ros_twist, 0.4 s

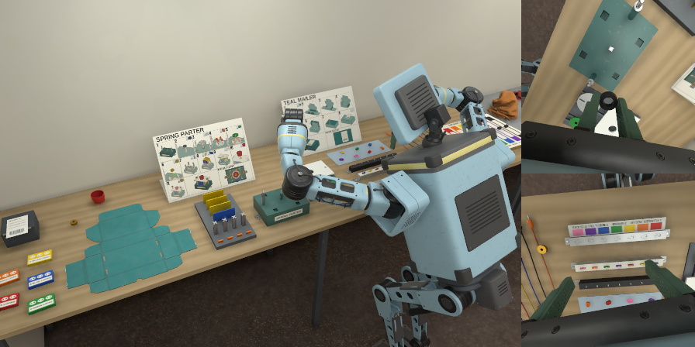R 395 -175 995, 0 0 -100, 0 100 0, 110. L 523 350 1012, -1 1 -100, 98 21 -1, 26. Base. Camera -641 1243 2002, 69 -44 -58, -54 -84 -1

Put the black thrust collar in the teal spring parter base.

right_twist: {linear: {x: 0.000, y: 0.000, z: 0.000}, angular: {x: 0.00, y: 0.00, z: 0.00}}
right_gripper: {position: 0.110}
left_twist: {linear: {x: 0.000, y: 0.000, z: 0.000}, angular: {x: 0.00, y: 0.00, z: 0.00}}
left_gripper: {position: 0.014}
cmd_vel: {linear: {x: -0.001, y: 0.085}, angular: {z: 0.132}}
